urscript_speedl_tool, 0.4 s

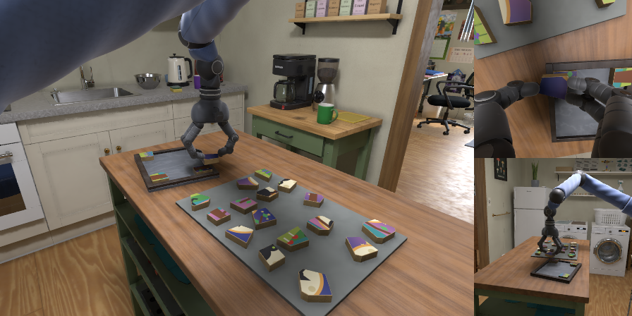R -79 341 811, -2 100 -1, -94 -3 -35, 44, tips 0 -34 159, 15 32 160, -15 33 160. Base. Camera 403, 0 39 92, 100 0 0

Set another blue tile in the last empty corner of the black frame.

speedl(in_tool([-0.267, 0.062, 0.005, 0.00, 0.01, -0.55]), a=5)
rq_move(205)
set_thumb([0.000, 0.000, 0.000])
set_index([0.000, 0.000, 0.000])
set_middle([0.000, 0.000, 0.000])
set_base([0.000, 0.000, 0.000])
